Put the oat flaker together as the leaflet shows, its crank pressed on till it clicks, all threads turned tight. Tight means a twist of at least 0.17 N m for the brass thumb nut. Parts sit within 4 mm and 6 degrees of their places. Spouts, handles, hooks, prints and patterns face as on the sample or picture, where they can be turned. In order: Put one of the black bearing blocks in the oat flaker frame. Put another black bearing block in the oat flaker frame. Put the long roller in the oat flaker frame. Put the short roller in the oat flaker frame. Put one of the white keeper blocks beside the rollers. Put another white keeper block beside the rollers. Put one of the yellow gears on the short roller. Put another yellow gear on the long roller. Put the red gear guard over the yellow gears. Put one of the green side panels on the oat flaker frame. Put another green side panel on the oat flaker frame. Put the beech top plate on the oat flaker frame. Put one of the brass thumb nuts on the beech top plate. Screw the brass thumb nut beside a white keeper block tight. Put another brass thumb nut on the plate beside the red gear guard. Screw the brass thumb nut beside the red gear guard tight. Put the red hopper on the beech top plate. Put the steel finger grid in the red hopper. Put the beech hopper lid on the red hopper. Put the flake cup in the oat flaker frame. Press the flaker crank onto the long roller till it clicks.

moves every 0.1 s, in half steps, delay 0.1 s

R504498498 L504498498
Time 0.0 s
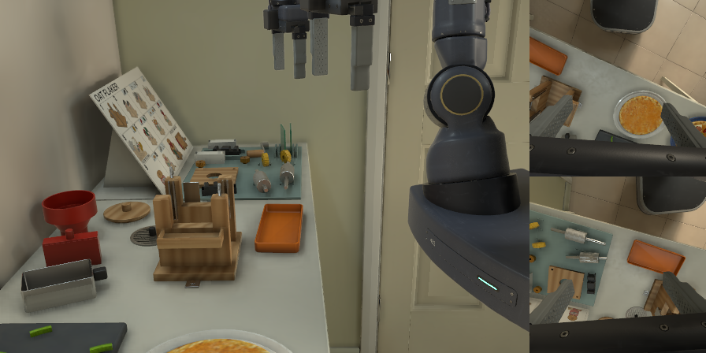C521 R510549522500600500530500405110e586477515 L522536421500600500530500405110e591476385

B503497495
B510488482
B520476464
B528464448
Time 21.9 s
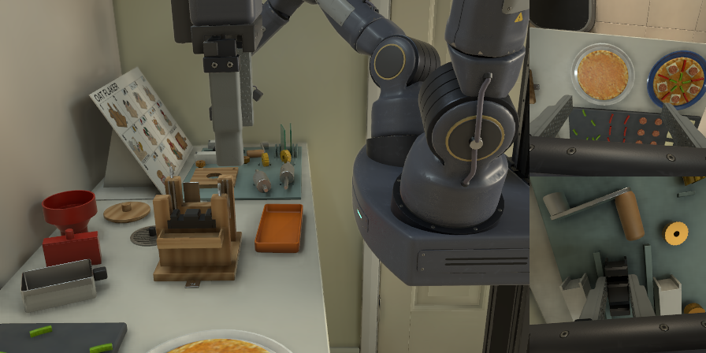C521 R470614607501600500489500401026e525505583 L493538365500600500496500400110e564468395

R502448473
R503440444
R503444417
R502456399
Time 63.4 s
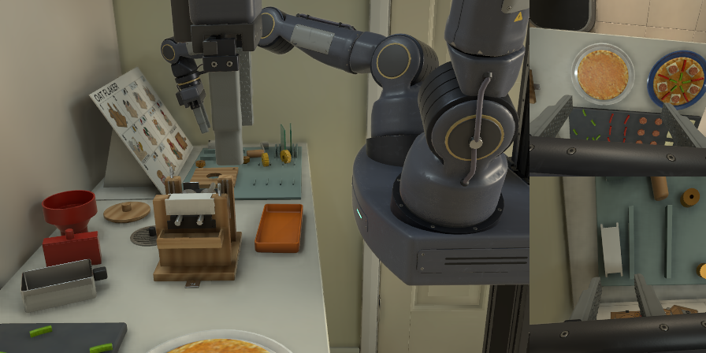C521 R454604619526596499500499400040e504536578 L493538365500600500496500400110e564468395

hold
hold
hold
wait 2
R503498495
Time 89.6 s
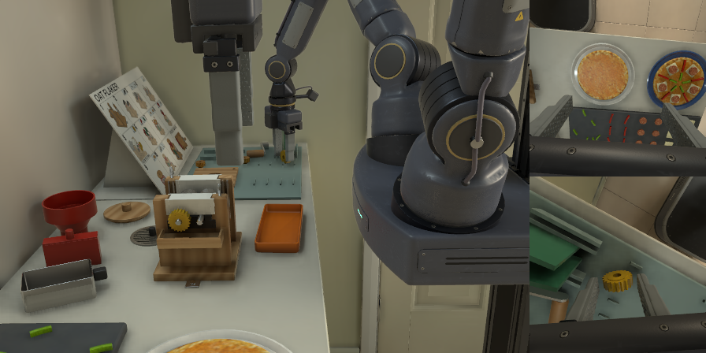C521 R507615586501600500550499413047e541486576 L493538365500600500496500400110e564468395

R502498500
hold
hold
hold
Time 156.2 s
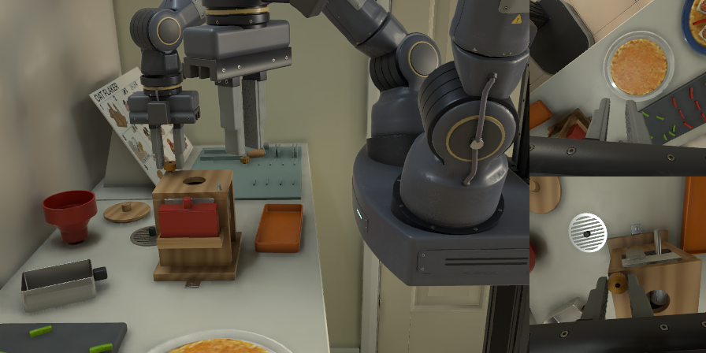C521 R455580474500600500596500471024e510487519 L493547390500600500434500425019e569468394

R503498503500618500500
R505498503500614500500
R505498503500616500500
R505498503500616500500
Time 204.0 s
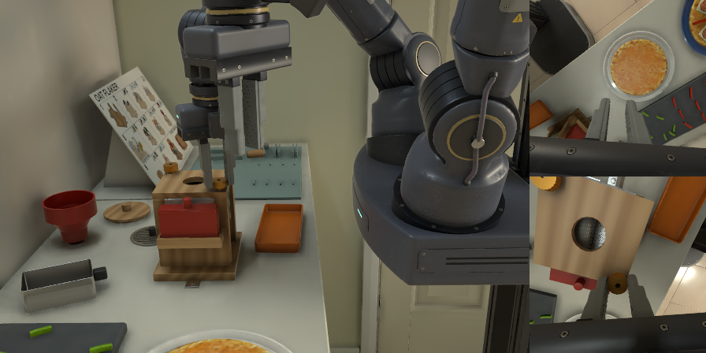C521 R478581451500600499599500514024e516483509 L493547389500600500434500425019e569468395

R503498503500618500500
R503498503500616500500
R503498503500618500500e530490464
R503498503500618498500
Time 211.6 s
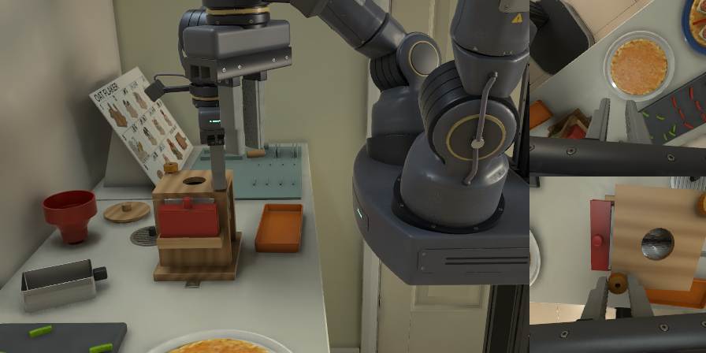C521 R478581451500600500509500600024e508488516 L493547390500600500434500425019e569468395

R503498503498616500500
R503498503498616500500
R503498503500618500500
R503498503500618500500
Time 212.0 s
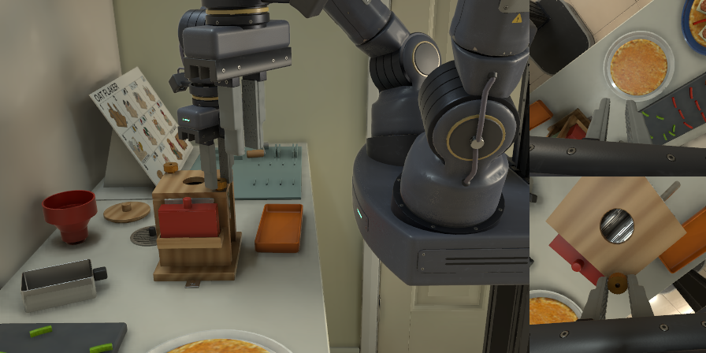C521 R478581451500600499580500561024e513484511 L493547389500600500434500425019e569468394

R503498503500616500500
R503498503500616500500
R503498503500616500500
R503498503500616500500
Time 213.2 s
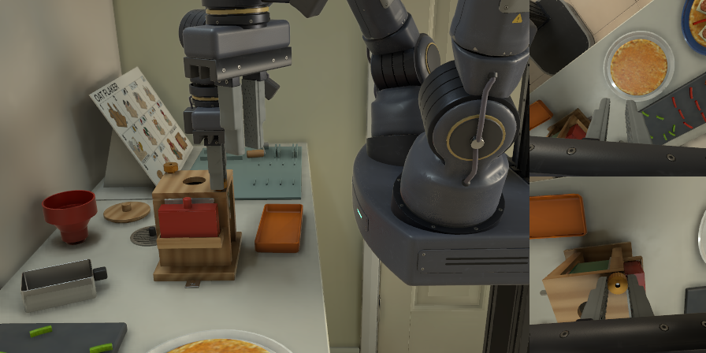C521 R478581451500600500472500404024e530479493 L493547390500600500434500425019e569468395

R502498501500618500500
R502498501500616500500
R502498501500616500500
R502498501500618500500
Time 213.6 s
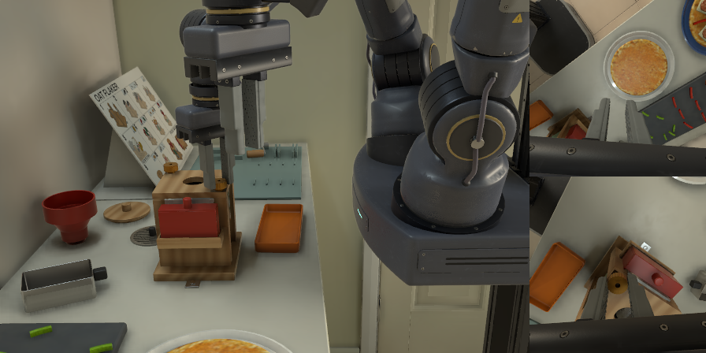C521 R478581451500600500410500456024e536480485 L493547390500600500434500425019e569468395

R502498501500614500500
R502498501500594500500
R502498501500572500500
R502498501500558500500
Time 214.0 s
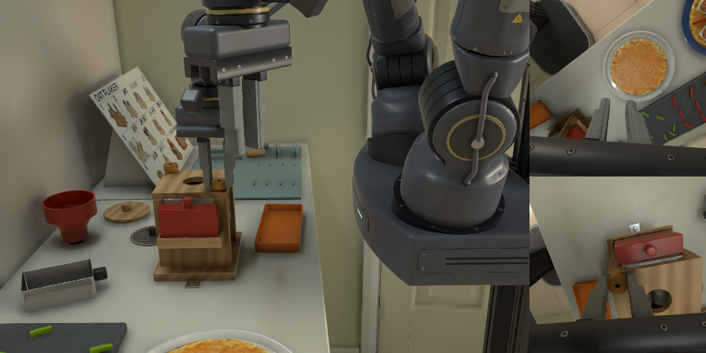C521 R478581451500600500404500527024e540482479 L493547390500600500434500425019e569468395

R502498501500554500500
R502498501498554500500
R502498501498552500510
R502498501500540500509
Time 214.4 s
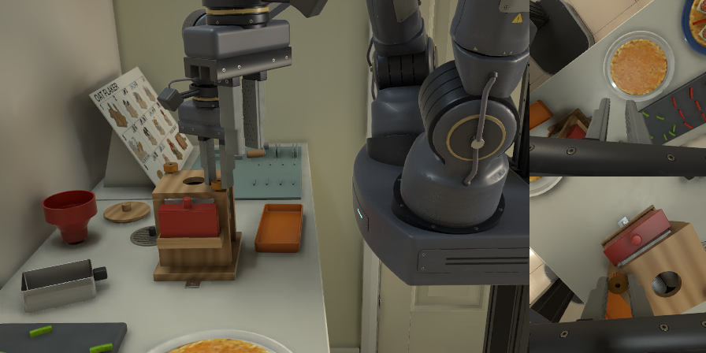C521 R478581451499600500422500562024e543483475 L493547390500600500434500425019e569468395

R502498501500522500500
hold
R503498503500502500500
hold
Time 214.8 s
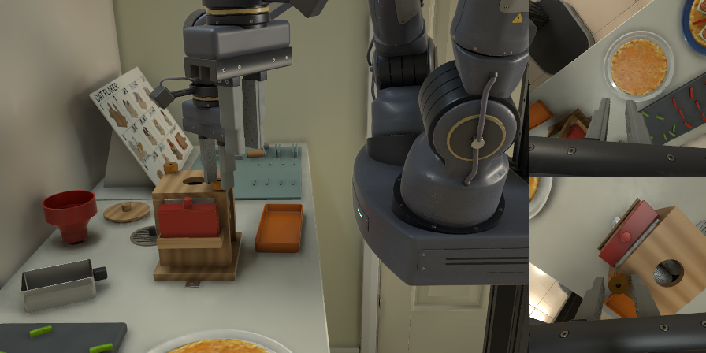C521 R479581451500600500432500573033e544484475 L493547390500600500434500425019e569468395

hold
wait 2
R500498502500478500500
R500498502500450500500
R502500501500420500500
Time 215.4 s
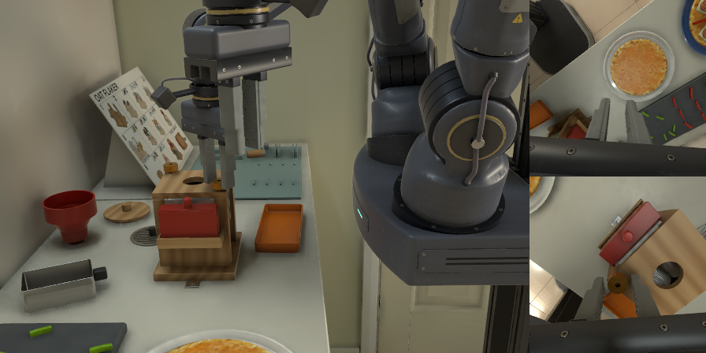C521 R478581451500600500421500561033e542483476 L493547390500600500434500425019e569468395

R503500503500396500500e480488529
R503498503500386500500
R502498501500382500500
R500498502500384500500
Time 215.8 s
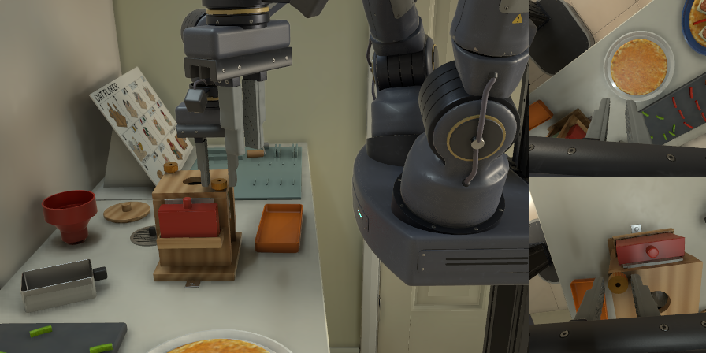C521 R479581452500600500401500488033e538481483 L493547390500600500434500425019e569468395

R500498502500384500500
R502498501500384500500
R502498501500384500500
R502498501500384500500
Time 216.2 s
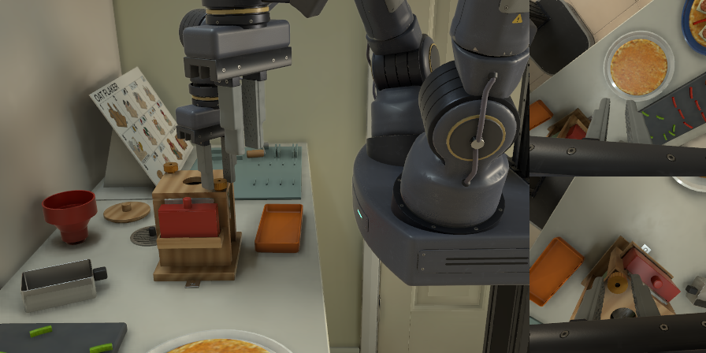C521 R478581451500600500442500418033e532479491 L493547390500600500434500425019e569468395

R502498501500384500500
R502500501500384500500
R503500503500388500500
R503498503500398500500
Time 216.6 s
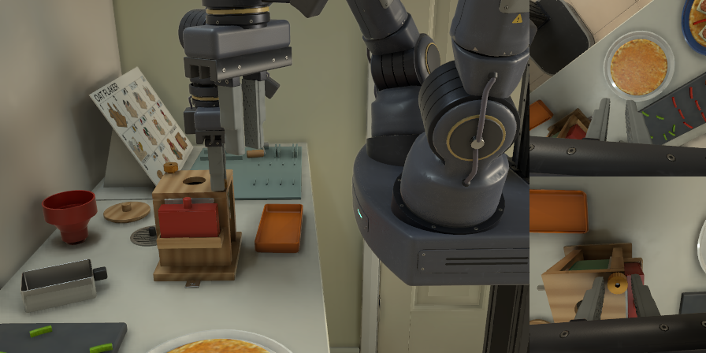C521 R478581451500600500521500402033e526479498 L493547390500600500434500425019e569468395

R502498501500416500500
R502498501500438500500
R502498501500454500500
R502498501500462500500
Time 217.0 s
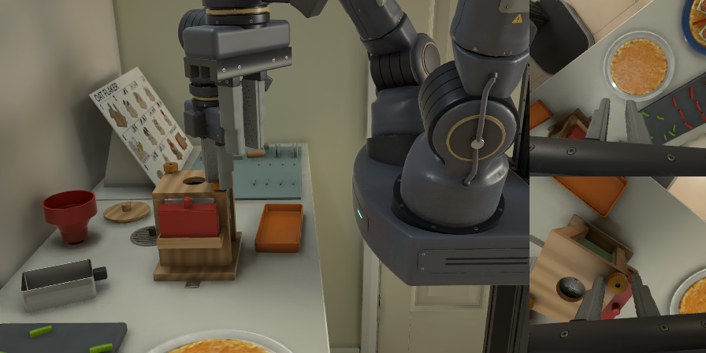C521 R478581451500600500564500423033e523480502 L493547390500600500434500425019e569468395

R502500501500464500487
R500500502500472500500
R502500501500482500500
R503498503498490500500
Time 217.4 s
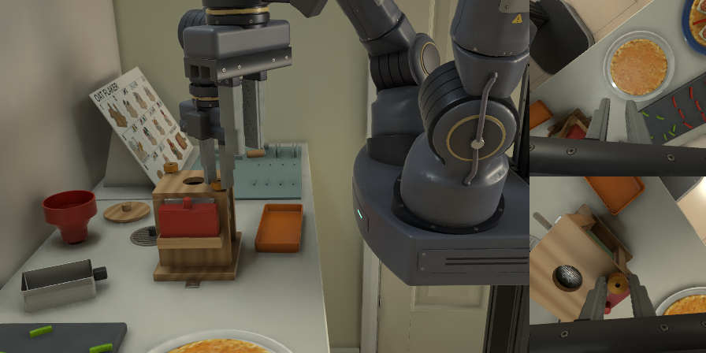C521 R478581451500600500579500438024e521481503 L493547390500600500434500425019e569468395

hold
R503498503500500500500
hold
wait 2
R503498503500524500500
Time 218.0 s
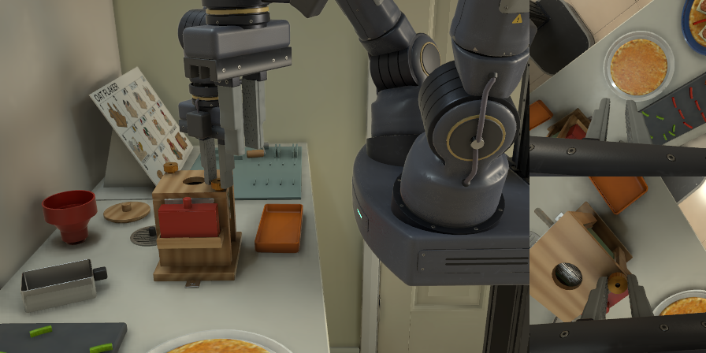C521 R478581451500600500580500440024e521481504 L493547390500600500434500425019e569468394

R503498503500548500500
R503498503500558500500
R503498503500560500500
R503498503500560500500
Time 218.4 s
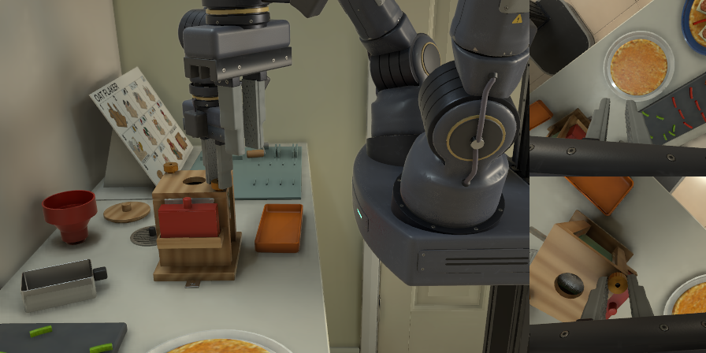C521 R478581451500600500558500418024e523480501 L493547389500600500434500425019e569468394

R503498503500560500500
R503498503500560500500
R503498503500560500500
R503498503500560500500
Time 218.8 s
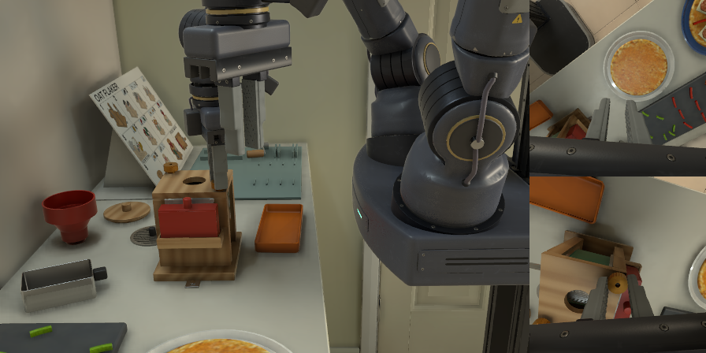C521 R478581451499600500519500402024e526479497 L493547390500600500434500425019e569468395

R502498501500560500500
R502498501500558500500
R502498501500558500500
R502498501498560500500
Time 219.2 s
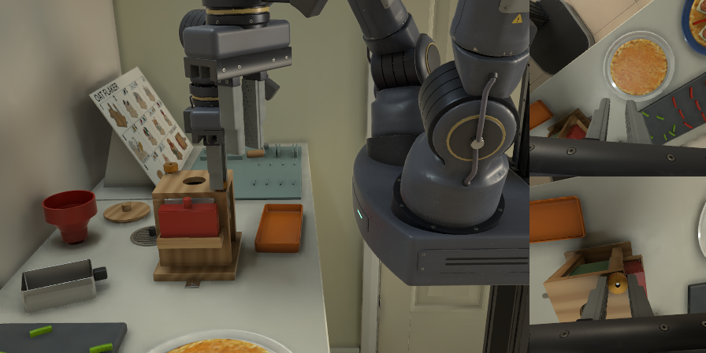C521 R478581451499600500478500403024e529479494 L493547390500600500434500425019e569468395

R503498503498560500500e517500477
R502498501498558500500
R502498501498558500500
R502498501498558500500
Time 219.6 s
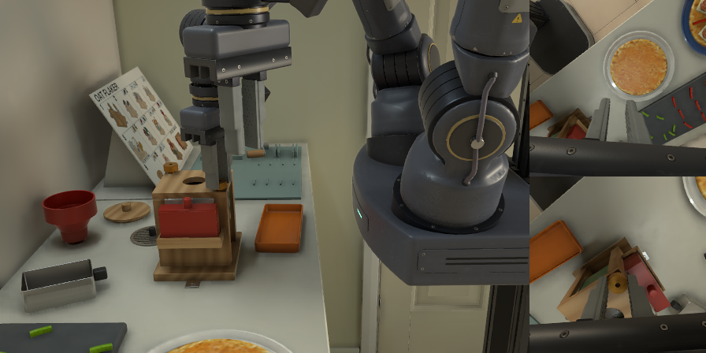C521 R478581451500600500440500420024e532479490 L493547390500600500434500425019e569468395

R502498501500556500500
R502498501500544500500
R502498501500498500500
hold
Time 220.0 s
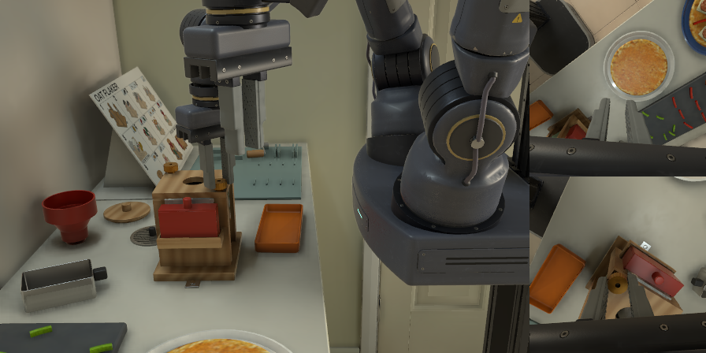C521 R478581451500600500417500444024e534479488 L493547390500600500434500425019e569468395

hold
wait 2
R502498501500498500510
R502498501500498500508
hold
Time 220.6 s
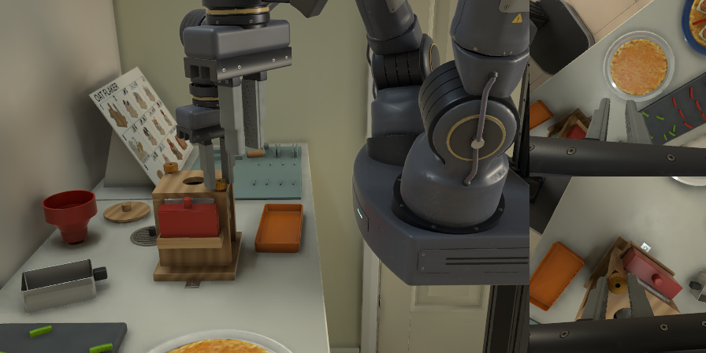C521 R478581451500600500422500437024e534479488 L493547390500600500434500425019e569468395

hold
hold
hold
hold
R501490504
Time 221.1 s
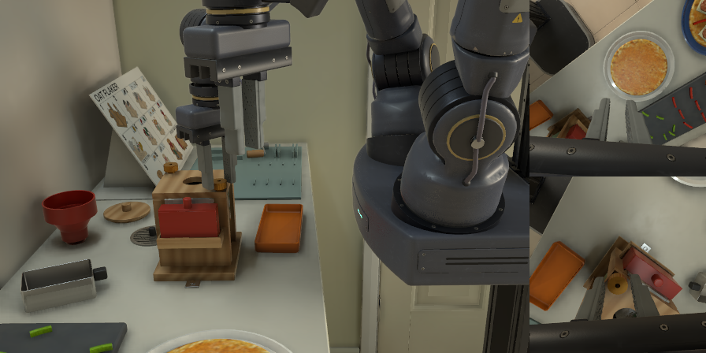C521 R479581451500600500423500437032e534479488 L493547390500600500434500425019e569468395

R501476504
R482462510501498504500
R454456521503496505540
R425468532507492511540
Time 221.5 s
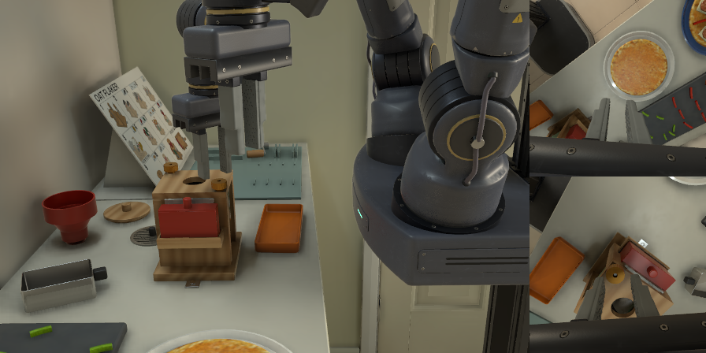C521 R474574453498600501424499436032e534478490 L493547390500600500434500425019e569468395

R407486541510488516540
R397498543513484520540
R394504546515484521540
R396510546515484521540
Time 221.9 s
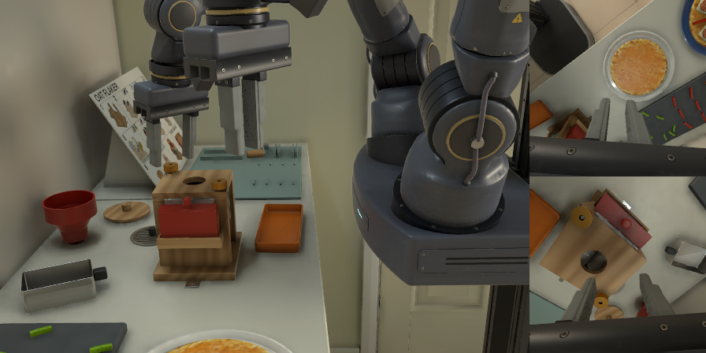C521 R453573462485599509431496428067e526483489 L493547390500600500434500425019e569468395

R398516545515484521540
R399520543517484521538
R401526542517484519500
R403532542517486519500
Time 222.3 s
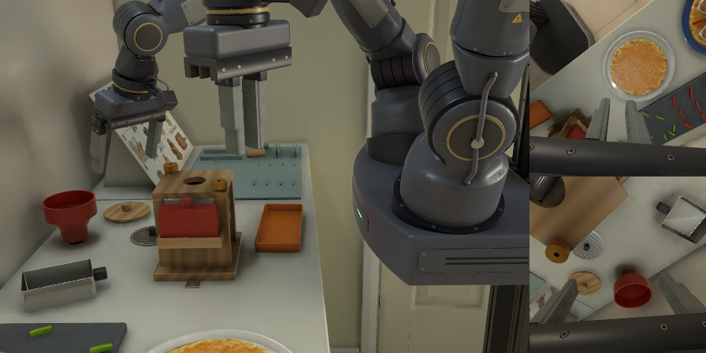C521 R432577470471594518440496420110e517492486 L493547390500600500434500425019e569468395

R405538543517486519500
R417546538516488517500
R428554536512490514500
R449550527506494509500
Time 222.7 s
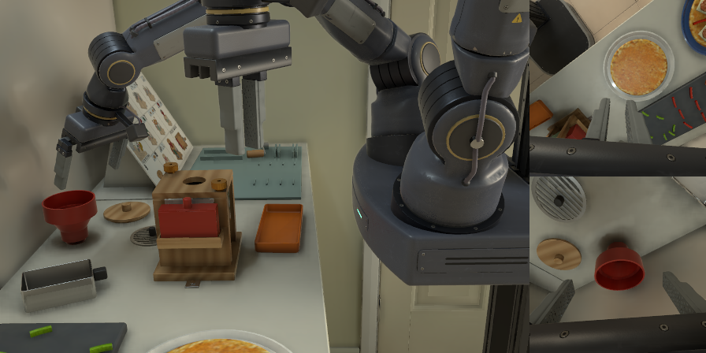C521 R414587478459588525447500415110e507505485 L493547390500600500434500425019e569468395

R469538518
R487520507
R499508504
hold
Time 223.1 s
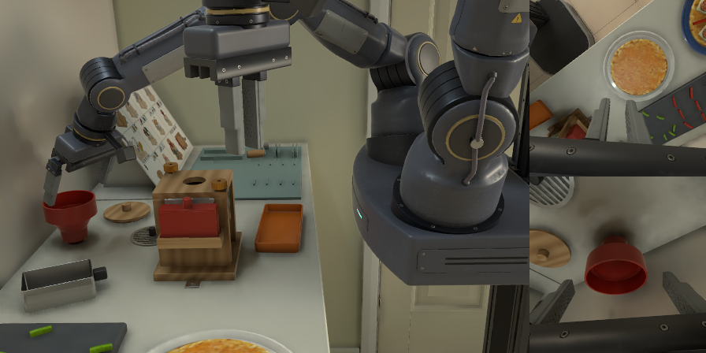C521 R409593480457587525448500414110e503510485 L493547390500600500434500425019e569468394

hold
R499504502
R496510507
R491522513502500500500
